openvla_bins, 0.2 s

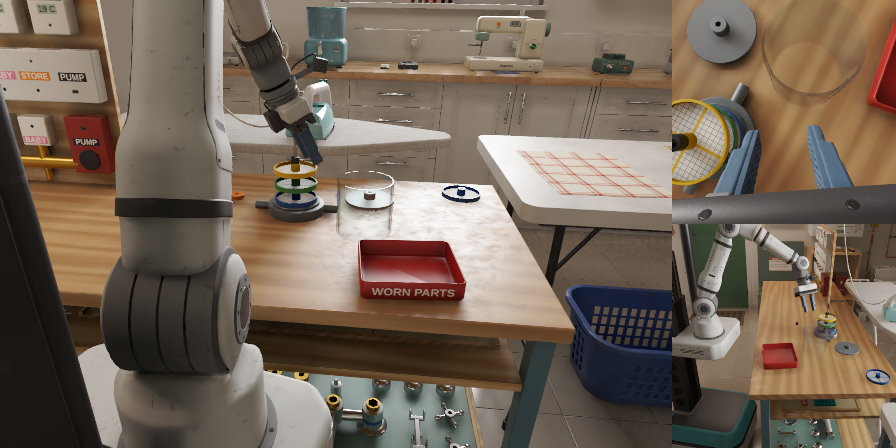R -48 -136 906, 38 75 55, 42 39 -82, 38. Base. Camera 431, 2 -90 -43

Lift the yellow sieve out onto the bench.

99 118 149 142 138 103 89 128 128 128
